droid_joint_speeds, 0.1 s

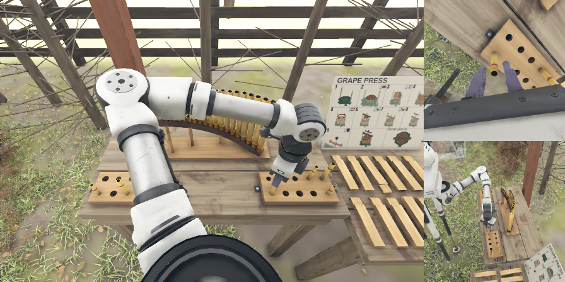R joints -33 103 92 130 81 80 -151, 549 -198 121, 0 0 -100, 81 -58 0, 33. Torso joints 601. Base. Head 0 49. Camera 248 0 630, 66 0 -75, 0 -100 0

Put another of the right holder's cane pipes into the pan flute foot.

[0.00, -0.02, 0.05, 0.00, 0.05, -0.03, -0.01, 0.70, 0.000, 0.000, 0.000, 0.00, 0.00, 0.00]
